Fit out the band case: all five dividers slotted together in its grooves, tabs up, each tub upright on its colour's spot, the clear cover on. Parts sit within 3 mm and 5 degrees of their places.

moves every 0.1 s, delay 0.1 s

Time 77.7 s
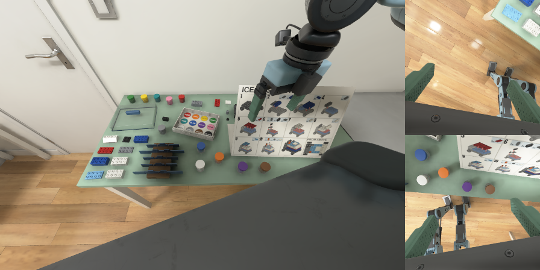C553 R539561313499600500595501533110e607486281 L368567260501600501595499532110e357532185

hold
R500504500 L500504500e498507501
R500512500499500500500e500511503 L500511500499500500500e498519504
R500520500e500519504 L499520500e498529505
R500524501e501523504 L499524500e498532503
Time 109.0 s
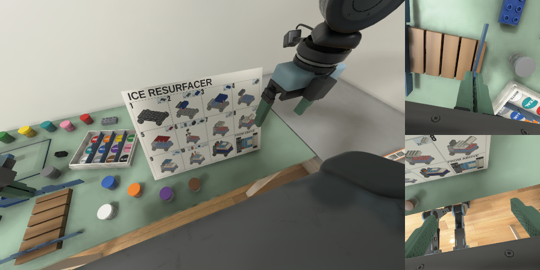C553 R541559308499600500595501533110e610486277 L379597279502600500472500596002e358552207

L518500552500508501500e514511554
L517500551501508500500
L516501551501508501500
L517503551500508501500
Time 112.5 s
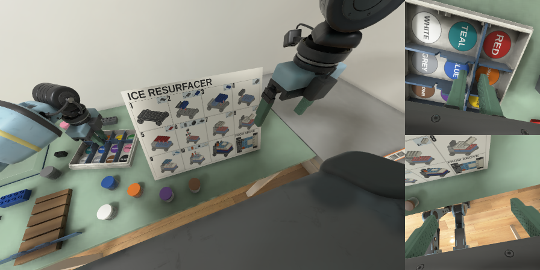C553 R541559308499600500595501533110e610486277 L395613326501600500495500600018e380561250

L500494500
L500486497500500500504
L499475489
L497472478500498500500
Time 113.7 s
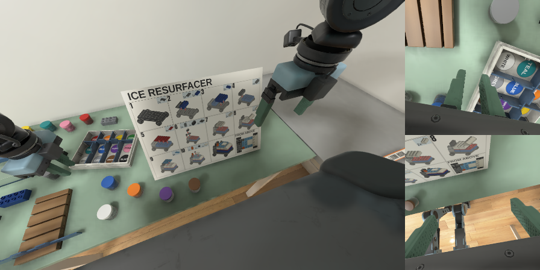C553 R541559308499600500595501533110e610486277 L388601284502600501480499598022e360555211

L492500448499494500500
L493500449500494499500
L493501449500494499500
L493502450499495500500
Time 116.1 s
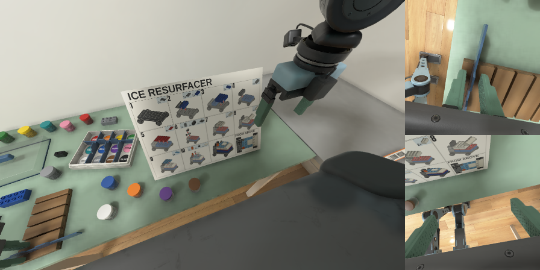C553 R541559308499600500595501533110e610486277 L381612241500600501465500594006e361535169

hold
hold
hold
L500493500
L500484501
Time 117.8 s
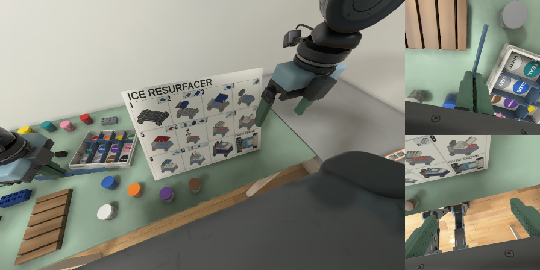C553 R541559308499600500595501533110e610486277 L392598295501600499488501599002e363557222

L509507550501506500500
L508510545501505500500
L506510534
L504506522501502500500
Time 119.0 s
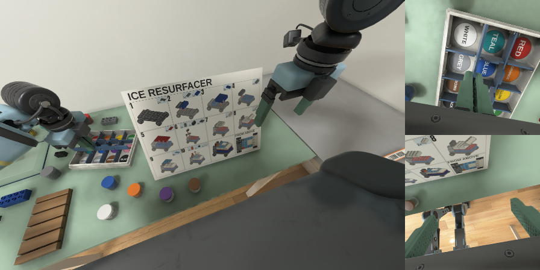C553 R541559308499600500595501533110e610486277 L395606314501600500495500600002e373561240

L500512500
L500511500
L500510500500500499500
L500510500
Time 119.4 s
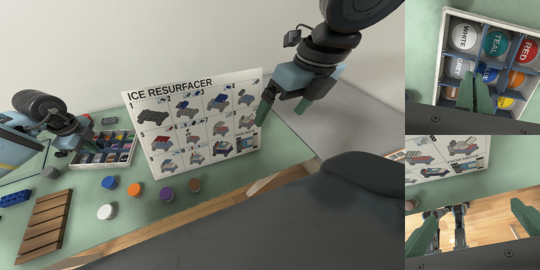C553 R541559308499600500595501533110e610486277 L395611314501600500495500600002e373563239

L500510500
L500508500
L500504500
hold
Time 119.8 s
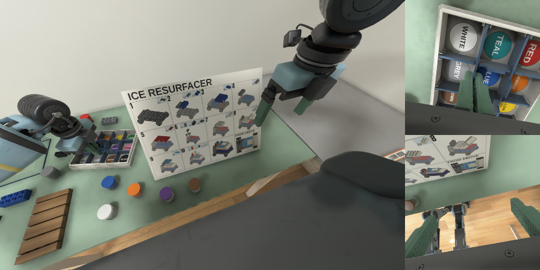C552 R541559308499600500595501533110e610486277 L395613314501600500495500600002e373564239

hold
L500500500
hold
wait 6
L500500500500500500516
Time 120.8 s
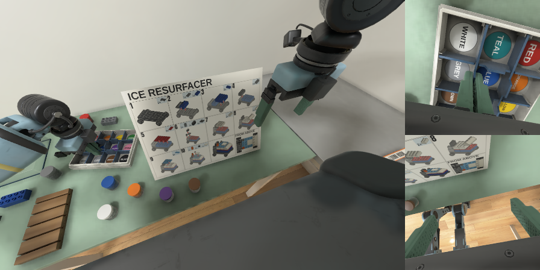C553 R541559308499600500595501533110e610486277 L395613314501600500495500600002e373564239

hold
hold
hold
L500499500
L500495500
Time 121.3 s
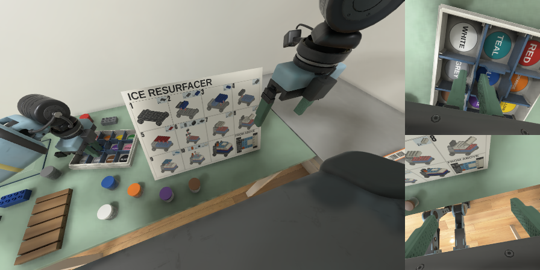C553 R541559308499600500595501533110e610486277 L395613314502600500495500600018e373564239

L500489499500501500540
L504478495500503500500
L510471489500506500500
L519477478500512500500
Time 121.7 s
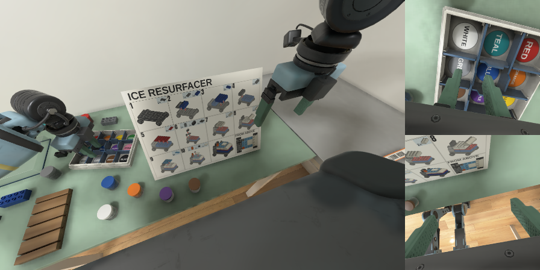C553 R541559308499600500595501533110e610486277 L397606312501600500499500600046e372560238

L527489467499517501500
L530497462499520501500
L531501462499521500500
L531503464499520500500
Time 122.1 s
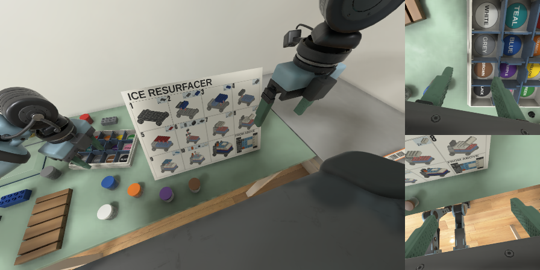C553 R541559308499600500595501533110e610486277 L410601296500600500528500596058e368561232

L528504467499517500500
L520504476499511499500
L513503484500506499500
L506501493
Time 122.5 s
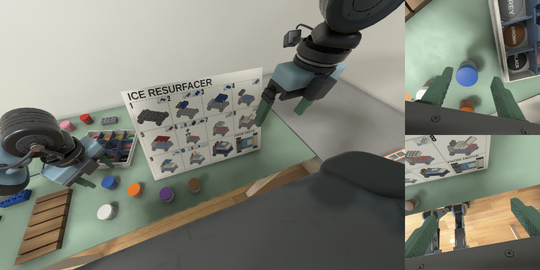C553 R541559308499600500595501533110e610486277 L419602286500600500545500589058e367562229

hold
hold
hold
L500501500
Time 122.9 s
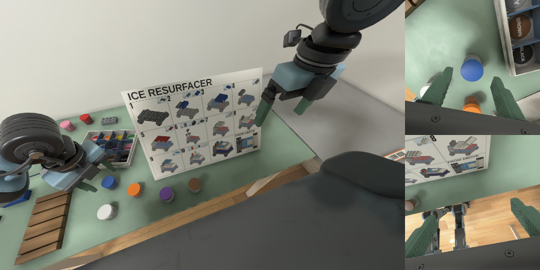C553 R541559308499600500595501533110e610486277 L419603285500600500546500589058e367562229

L500507500
L500512499
L499514499
L499514500500500500475
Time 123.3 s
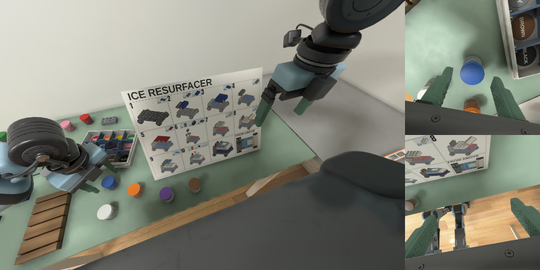C553 R541559308499600500595501533110e610486277 L419607285500600500546500589058e367564228

L500509500
hold
hold
L500498500
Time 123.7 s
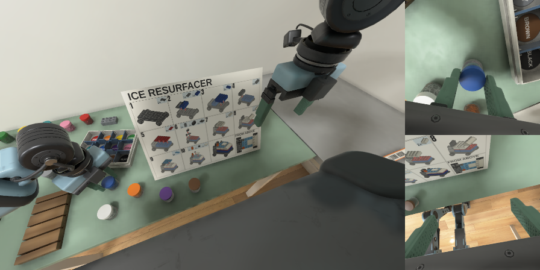C553 R541559308499600500595501533110e610486277 L419609285500600500546500589037e367565228

L500492500
L500483501500500500495
L497469504500501500500e497480507
L493461509499502500500e497470511
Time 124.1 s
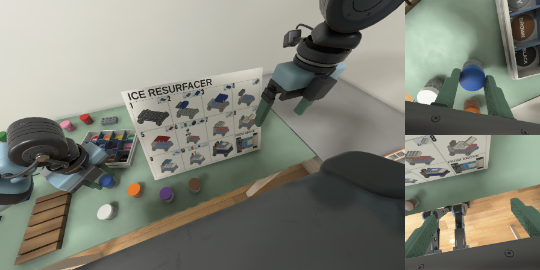C553 R541559308499600500595501533110e610486277 L418599286500600500547500588037e367561229

L484469524499505500500
L474483538500508500500
L469494545500510500500
L468499547500511501500
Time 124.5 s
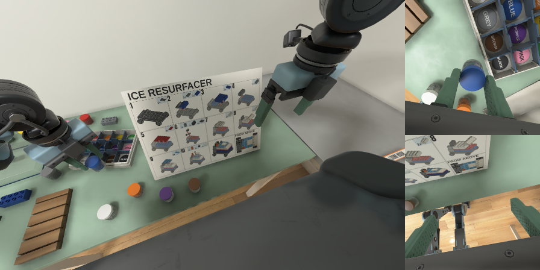C553 R541559308499600500595501533110e610486277 L409592300501600499556500583037e368554236

L469504546501510501500
L470506543501509501500
L476507533500507501500
L485505522
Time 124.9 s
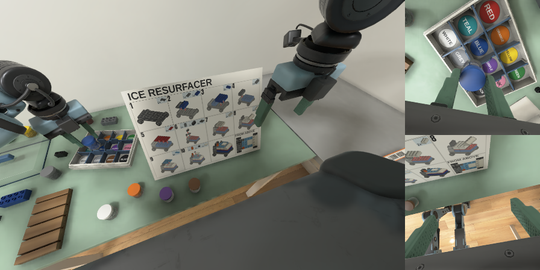C553 R541559308499600500595501533110e610486277 L396594318500600499567501575037e374552245

L493503511501501500500
L498501503501501500500
hold
hold
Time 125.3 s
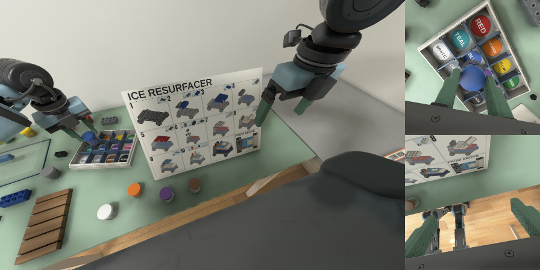C552 R541559308499600500595501533110e610486277 L395595320500600500567500574037e375552246

L501506500
L501514499
L501523499500500499500
L500528500
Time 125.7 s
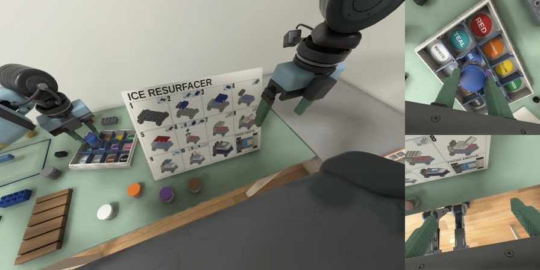C553 R541559308499600500595501533110e610486277 L395602320501600500567499574037e375555246

L500525500
L501516500
L500508500
L500502500500500500510
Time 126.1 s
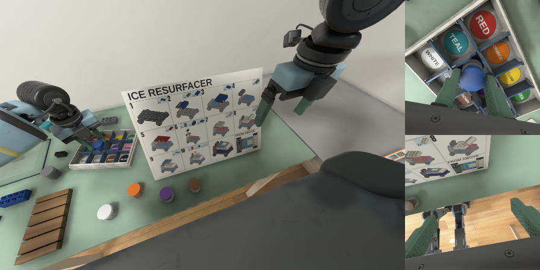C553 R541559308499600500595501533110e610486277 L395608320501600500567499574037e375558245

L500500500500500500508
hold
hold
L500499500
L499492500
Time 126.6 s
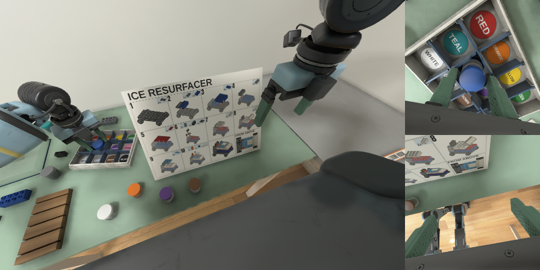C553 R541559308499600500595501533110e610486277 L396608320501600500567499574045e375558245

L496485497500500500513
L484483485
L470487473
L461493465
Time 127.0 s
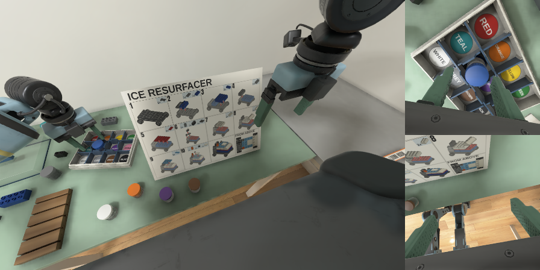C553 R541559308499600500595501533110e610486277 L388602314501600500567499574058e370555238

L459499463500500501487
L458502462
L461504465499500500500
L470504473499500500513
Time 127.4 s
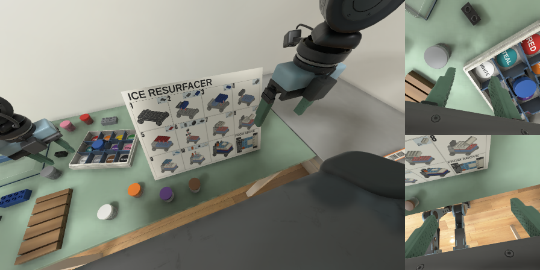C553 R541559308499600500595501533110e610486277 L372602300500600500567500574045e362553221

L481502483
L490501491
hold
hold
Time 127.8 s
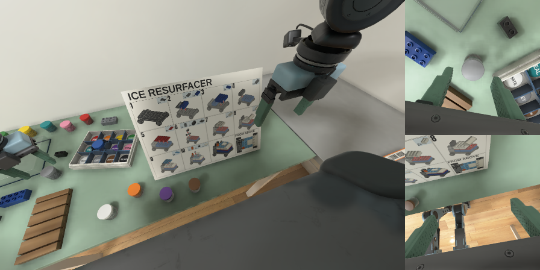C553 R541559308499600500595501533110e610486277 L365603293500600500567500574058e360553215

hold
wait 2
L500506501
L500512502
L500515501
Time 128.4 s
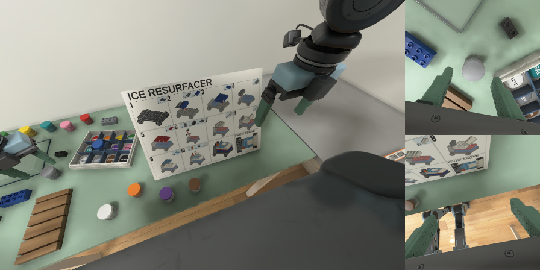C553 R541559308499600500595501533110e610486277 L365605293500600500567500574058e360554216

L500513500
L500508500
hold
hold
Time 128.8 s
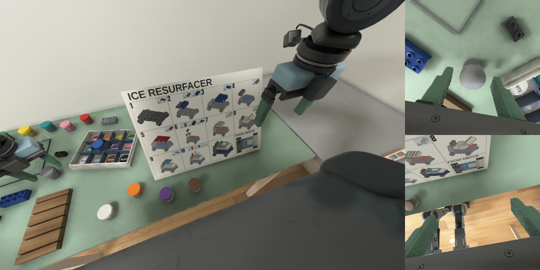C553 R541559308499600500595501533110e610486277 L365609294500600500567500574058e361555216

L500500500500500500475
hold
hold
hold
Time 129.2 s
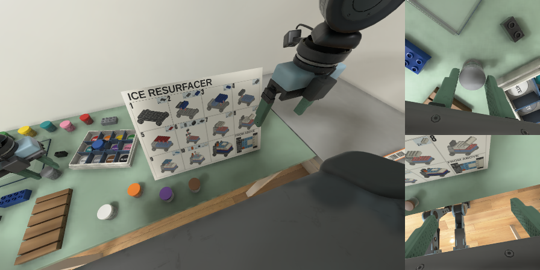C553 R541559308499600500595501533110e610486277 L365609294500600500567500574037e361555216

L500499500
L500493500
L500485500500500500495
L501474501
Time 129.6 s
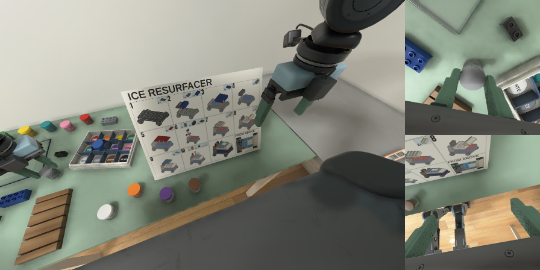C553 R541559308499600500595501533110e610486277 L365606294500600500567500574037e360554216

L504465502
L517468508
L532478514e505493520
L541490519500500500500e508497526
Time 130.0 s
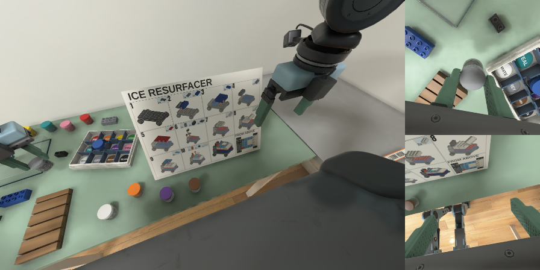C552 R541559308499600500595501533110e610486277 L372593297500600500567500574037e361550221

L544498521
L543504520500500499500
L540506518
L530506513501500499500
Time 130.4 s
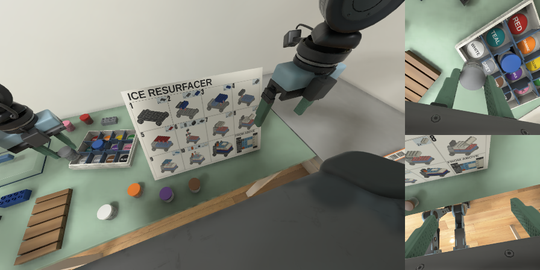C553 R541559308499600500595501533110e610486277 L393594306501600500567500574037e366552233

L519504508
L509502504
hold
hold
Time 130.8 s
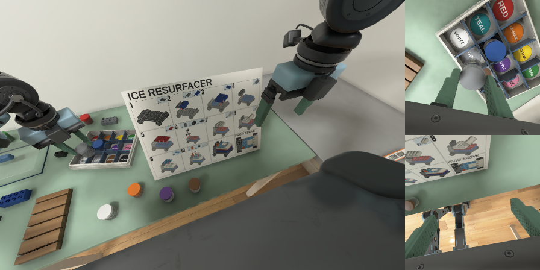C553 R541559308499600500595501533110e610486277 L396595308501600500567499574037e368553236

hold
L499505500
L499513500
L499523500
L499528500
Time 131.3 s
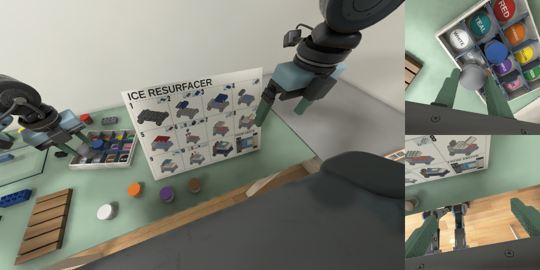C553 R541559308499600500595501533110e610486277 L396599308501600500567499574037e368555235

L500524500
L500516499
L500508500
L500503500499500500510
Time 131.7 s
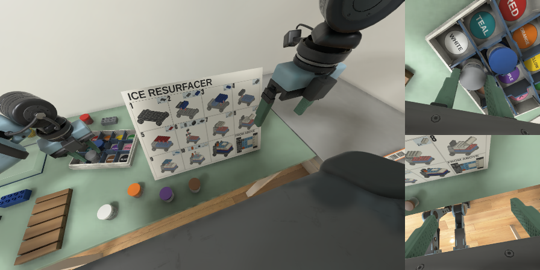C553 R541559308499600500595501533110e610486277 L396608308501600500567499574037e369558235

L500501500499500500508
hold
hold
L500499500
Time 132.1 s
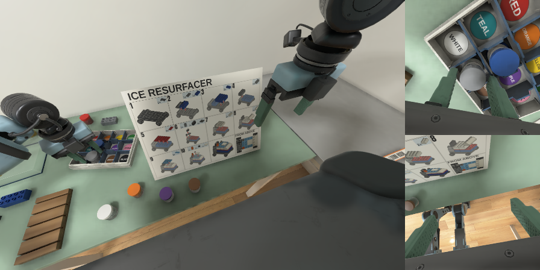C553 R541559308499600500595501533110e610486277 L396608308501600499567500574045e369558235

L500493500
L502487499501499500513
L513485492501495500500
L526486484500490500500
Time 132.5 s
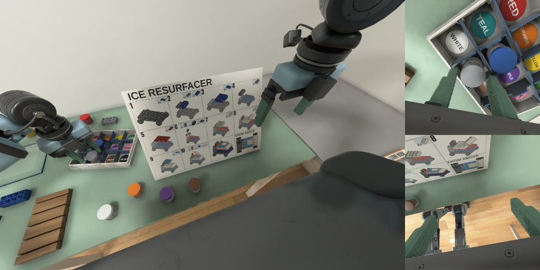C553 R541559308499600500595501533110e610486277 L398604306501600500565499576045e368557234

L535491479500484500500
L540496476500480500500
L542499474500478500500
L543500474500476500500
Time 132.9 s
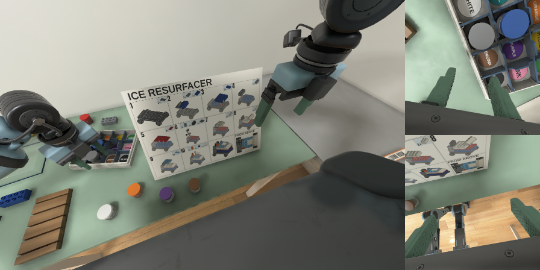C553 R541559308499600500595501533110e610486277 L413601297501600500545499589058e369559234

L542501474500476500500e506506508
L542502475500477500487e506500511
L541502475500479500500e509500514
L538503477500482499509e509497515
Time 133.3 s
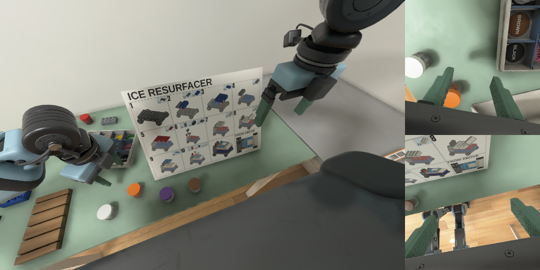C553 R541559308499600500595501533110e610486277 L434602284499600501508500600045e372560239

L527503483499488499500e507497512
L517502489499493500500e506500509
L508501495500496500500
hold
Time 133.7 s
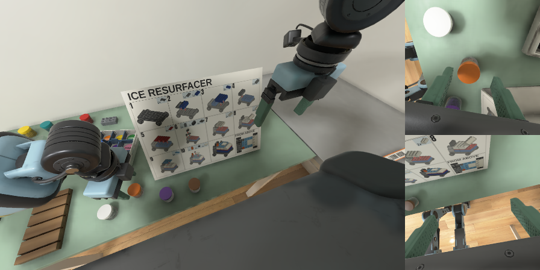C553 R541559308499600500595501533110e610486277 L442603279499600500495500600058e375560243

hold
hold
hold
L500506499
L500512498
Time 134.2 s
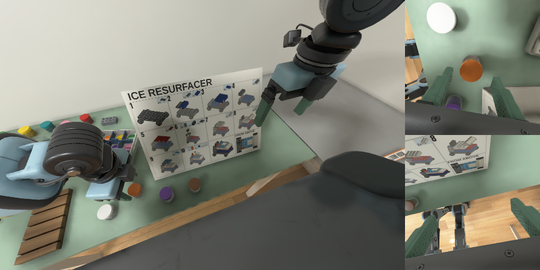C553 R541559308499600500595501533110e610486277 L442603279500600500495500600058e374561243

L500515498
L500514499
L500509500
hold
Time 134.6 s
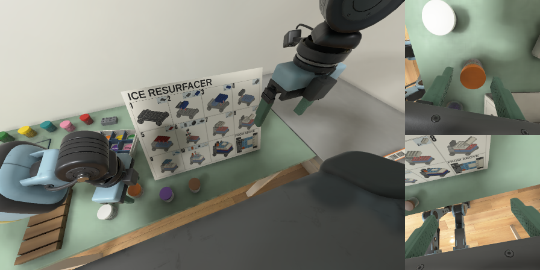C553 R541559308499600500595501533110e610486277 L442609279500600500495500600058e374563241

hold
L501500500500501500475
hold
hold
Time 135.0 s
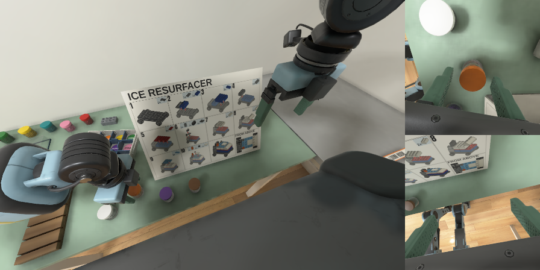C553 R541559308499600500595501533110e610486277 L442609279500600500496500600044e375563242

hold
L500498500
L500492500500500500495
L499484500
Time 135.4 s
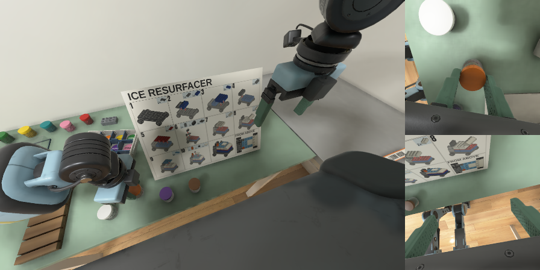C553 R541559308499600500595501533110e610486277 L442608279500600500496500600037e375563242

L497471502
L493462505500502500500e493467504
L479469514500507500500e489467496
L465480523499512500500e487480487
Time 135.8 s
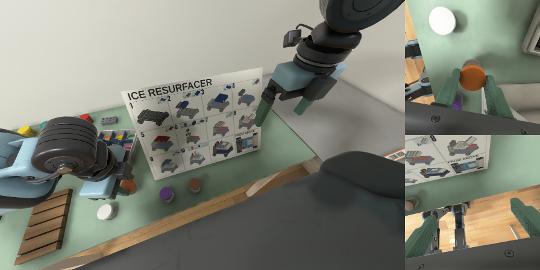C553 R541559308499600500595501533110e610486277 L439595280500600501499499600037e372552242

L458491528499514499500
L457497530500516500500
L459501531500517501500
L460501534500518501500
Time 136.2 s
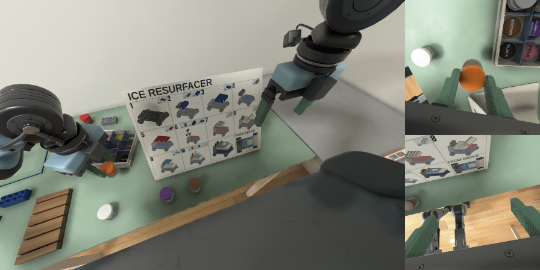C553 R541559308499600500595501533110e610486277 L419592295501600499524500597037e368549237

L464501537500519500500
L468500540501519500500
L472501544501518500500
L475502547500517500500
